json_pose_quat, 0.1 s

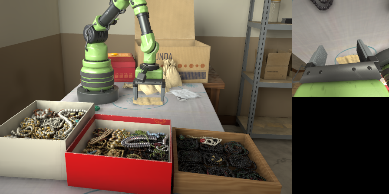R 233 -184 77, 0 1 -100, -100 1 0, 85. Camera 286 -1134 383, -6 95 -31, 100 7 1
{"arm": {"position": [0.233, -0.184, 0.077], "rotation": [0.003, -0.703, 0.711, 0.001], "gripper": 0.085}}

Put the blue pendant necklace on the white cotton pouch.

{"arm": {"position": [0.239, -0.258, 0.079], "rotation": [0.000, -0.688, 0.726, -0.001], "gripper": 0.088}}
